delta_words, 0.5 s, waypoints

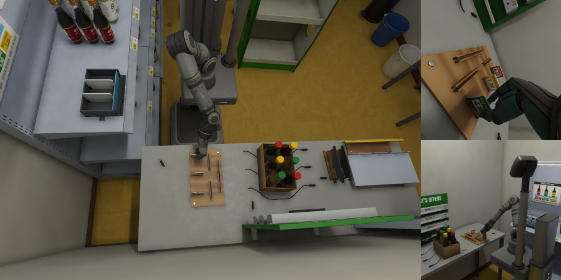R 35 1049 316, -37 92 -11, 7 -10 -99, 5, tips 13 27 105, 13 52 105, 5 37 62. Base. Camera 1098, 9 93 35, 100 -9 0

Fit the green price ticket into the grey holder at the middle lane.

R right 0 close 5t500510500i501491500m500500500 B500500500
